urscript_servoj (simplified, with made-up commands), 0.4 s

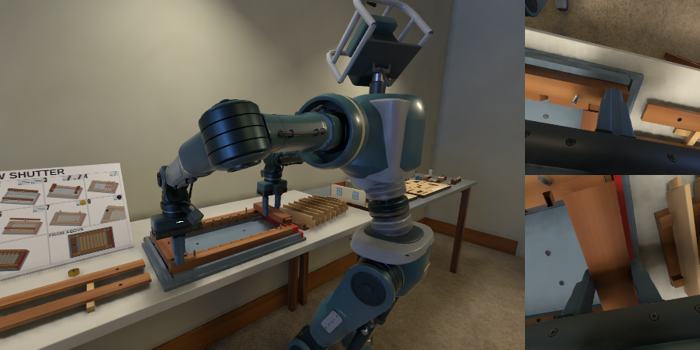R joints 72 -2 -90 93 -110 92 102, 342 102 75, 4 0 -100, -13 -99 -1, 44. L joints 87 104 -108 112 -98 70 2, 274 503 64, 0 0 -100, 14 99 0, 0. Torso joints 422. Base. Camera -281 741 388, 71 -68 -19, -69 -73 0
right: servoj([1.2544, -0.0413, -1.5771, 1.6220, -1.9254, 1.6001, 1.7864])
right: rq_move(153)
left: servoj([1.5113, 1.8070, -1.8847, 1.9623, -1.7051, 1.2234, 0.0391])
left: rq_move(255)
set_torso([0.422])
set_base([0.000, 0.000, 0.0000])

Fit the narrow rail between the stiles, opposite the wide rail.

right: servoj([1.2568, -0.0528, -1.5751, 1.5986, -1.9205, 1.6010, 1.7743])
right: rq_move(174)
left: servoj([1.4971, 1.7839, -1.9211, 1.9374, -1.7077, 1.1754, 0.0392])
set_torso([0.421])
set_base([0.000, 0.000, -0.0003])
